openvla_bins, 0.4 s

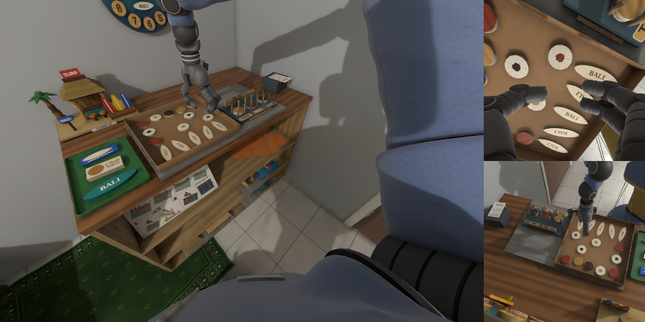R -168 -218 679, 0 66 75, 89 34 -30, 48, tips 0 -36 158, 15 34 160, -15 35 160. Base. Camera 456, 0 -67 -74

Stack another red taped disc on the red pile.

69 161 101 128 130 131 81 128 128 128 128 128 128 128 128 128 128 128 128
